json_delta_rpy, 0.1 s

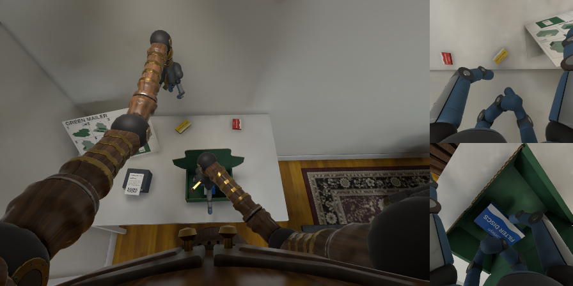R 444 7 65, -1 -1 -100, 100 -1 -1, 107, tips 0 -152 151, 36 1 180, 0 -25 113, -37 0 180. L 851 164 332, 0 0 -100, -68 74 0, 104, tips 0 149 155, 37 1 179, 0 25 113, -23 0 179. Base. Camera 103 -3 1139, 48 -3 -88, -6 -100 0

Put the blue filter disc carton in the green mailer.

{"right": {"position": {"x": 0.5, "y": 0.2, "z": -8.7}}}
